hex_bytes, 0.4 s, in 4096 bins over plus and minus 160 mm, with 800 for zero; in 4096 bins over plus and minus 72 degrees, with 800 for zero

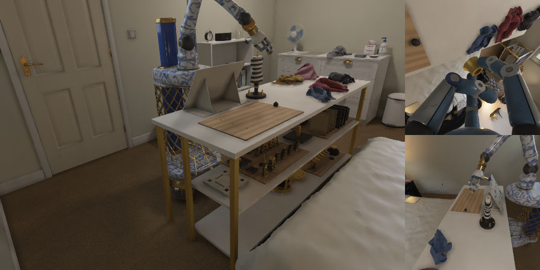R 395 173 1620, 62 77 16, 75 -64 19, 28, tips 0 28 102, 17 8 148, -17 8 148. Base. Camera 1249, -2 40 92, 100 5 0

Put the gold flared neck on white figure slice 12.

CCF8BD6BC80B97E631E86800800800800800800800800800800800800
